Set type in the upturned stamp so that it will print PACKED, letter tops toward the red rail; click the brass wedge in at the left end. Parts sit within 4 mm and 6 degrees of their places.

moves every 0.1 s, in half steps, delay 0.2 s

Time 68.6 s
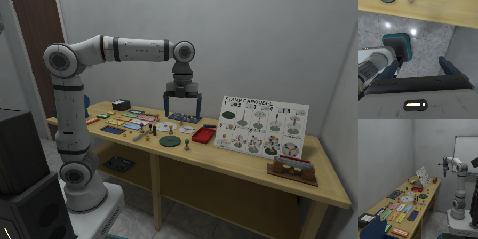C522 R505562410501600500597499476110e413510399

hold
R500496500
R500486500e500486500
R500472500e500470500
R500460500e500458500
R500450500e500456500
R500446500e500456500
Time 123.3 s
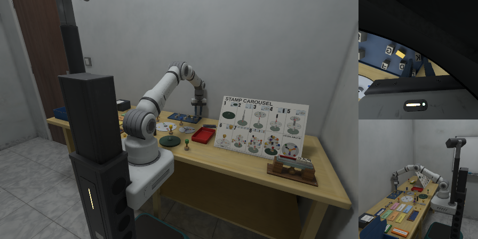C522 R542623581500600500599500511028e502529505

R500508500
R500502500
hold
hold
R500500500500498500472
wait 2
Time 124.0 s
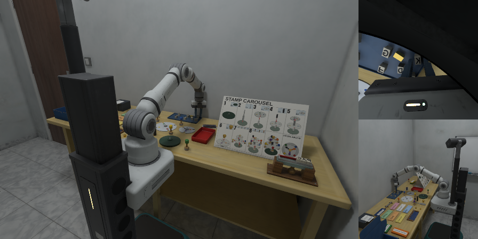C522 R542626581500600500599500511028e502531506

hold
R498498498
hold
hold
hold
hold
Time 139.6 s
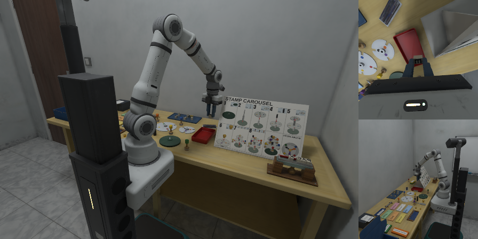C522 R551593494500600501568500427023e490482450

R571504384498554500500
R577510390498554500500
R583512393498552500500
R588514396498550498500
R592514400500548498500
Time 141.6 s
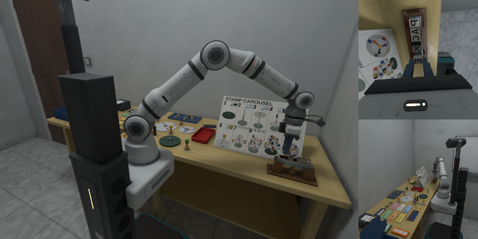C522 R617603415500600500456500410023e533506421

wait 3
R500502500
R502506500
R504510500
R504514500
R502518500
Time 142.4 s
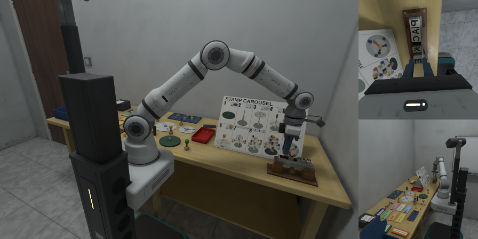C522 R617604416500600500456500410023e533506421

R500520500
R500520500
R502516498
R504512498
R508506495
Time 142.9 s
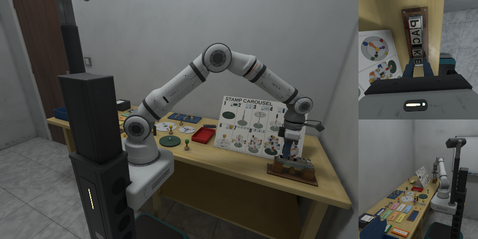C522 R618608416500600500456500410023e535508421

R512504495
R515502492
R515504492
R512504495
R508504495
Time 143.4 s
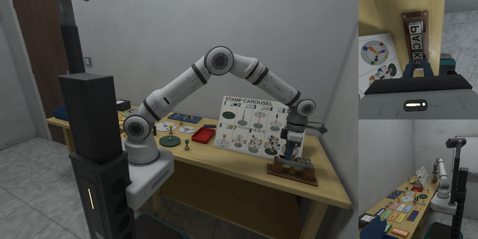C522 R620610414500600500456500410023e537510420

hold
hold
hold
R500500500
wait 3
R500500500500500500510
hold
hold
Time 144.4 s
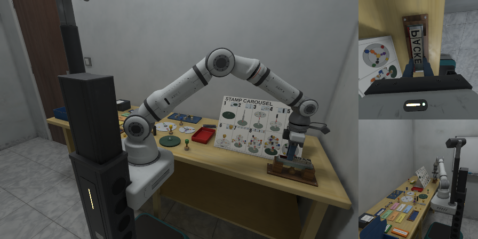C522 R622610413500600500456500410023e538512420

hold
hold
R498486500
R496464502
R485446514
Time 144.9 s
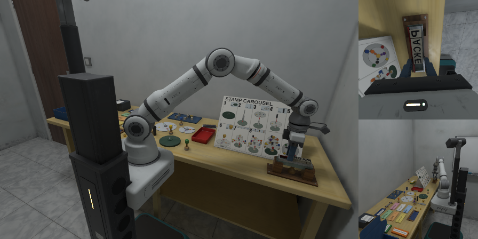C522 R622610413500600500456500410033e538512420

R469436531500498500500
R449438551500494502500
R434444565500492500495
R421454576500490500500
R412464583500488500500
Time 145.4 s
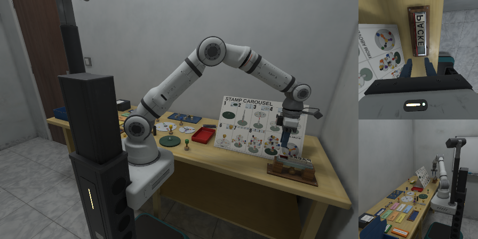C522 R614595421500600500458500409033e530503423

R407476590500486502500
R405486590500484502500
R403494592500482502500
R403500592502482502500
R405504594502484502500
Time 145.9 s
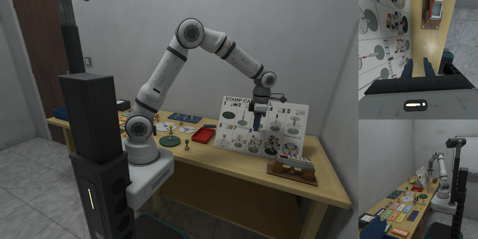C522 R590588444500600500470500405028e511488432

R407510594500484500500
R410514598500484500500
R412516600500484502500
R418516603502486502500
R425518608502490500500
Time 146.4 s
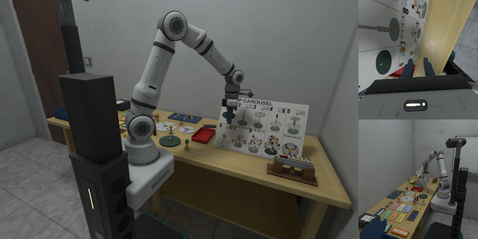C522 R566591469500600500485500401028e495482439

R431522612500492500500
R435526615500494502500
R444526620
R450526624
R459528625
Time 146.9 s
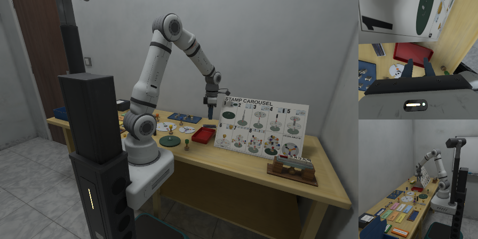C522 R547596498500600499493499400028e490482449

R463530626
R467532628502504500500
R471532630
R473532627502506500500
R477532627500506500500
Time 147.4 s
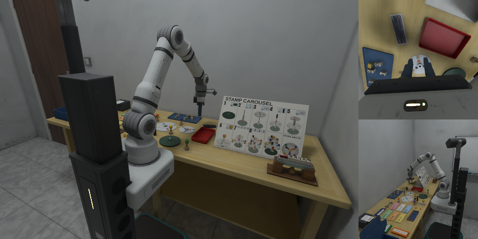C522 R537604530500600500492500400028e492489468

R478530621500506500500
R482530614502504500500
R484526600502504500500
R487522586502504500500
R489518567502504500500
